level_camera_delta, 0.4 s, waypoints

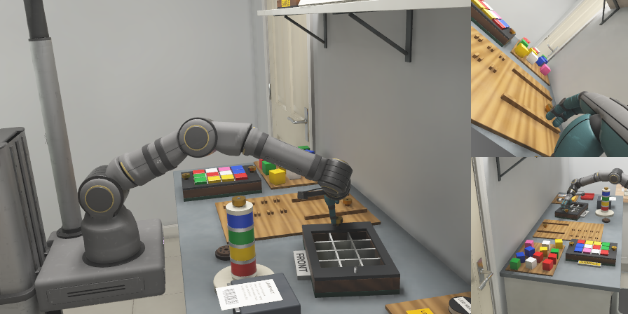R 219 501 1170, 7 95 30, 22 -31 93, 70, tips 9 -6 103, 18 77 105, 3 77 105. Base. Camera 1493, -2 28 96, 100 7 0

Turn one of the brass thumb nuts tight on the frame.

R514501521500500500490t506511501i500500500m500500500 B500500500
